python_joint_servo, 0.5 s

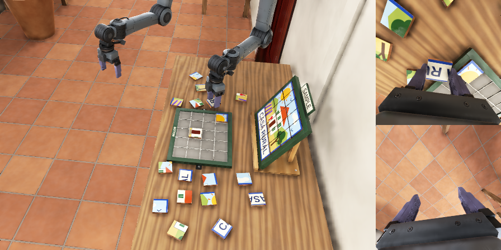R joints 19 1 6 81 -3 -101 -3, 539 -293 945, 0 0 -100, 0 100 0, 94. L joints -11 0 -3 108 -9 -97 -17, 364 209 893, 0 0 -100, 49 87 0, 54. Torso joints 586. Base. Camera 1393 754 1873, -59 -39 -71, -58 81 3
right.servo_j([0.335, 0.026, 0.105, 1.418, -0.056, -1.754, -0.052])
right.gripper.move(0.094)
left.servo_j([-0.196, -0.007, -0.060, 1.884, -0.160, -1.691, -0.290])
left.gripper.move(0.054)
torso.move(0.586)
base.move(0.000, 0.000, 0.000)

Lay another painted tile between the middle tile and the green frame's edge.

left.servo_j([0.052, 0.023, -0.173, 1.654, 0.227, -1.702, 0.364])
left.gripper.move(0.044)
